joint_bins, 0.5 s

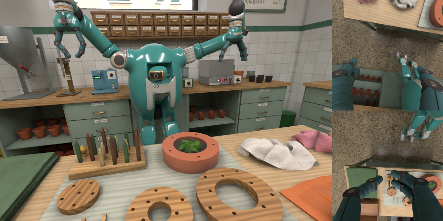R joints 10 140 2 95 -40 88 98, 346 -423 1202, 0 0 -100, 0 100 0, 17, tips 0 -19 145, 12 15 146, -12 15 146. L joints 98 92 -60 110 -66 106 -45, 370 337 1158, 0 0 -100, 0 -100 0, 126, tips 0 75 145, 12 -74 147, -12 -74 147. Torso joints 480. Base. Camera 1112 -260 1160, -92 27 -30, 29 96 -4

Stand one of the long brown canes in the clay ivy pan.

127 128 129 127 128 128 128 38 128 126 130 128 132 129 128 132 129 128 127 128 127 128 128 128 255 128 128 128 128 128 128 128 128 128 128 183 127 121
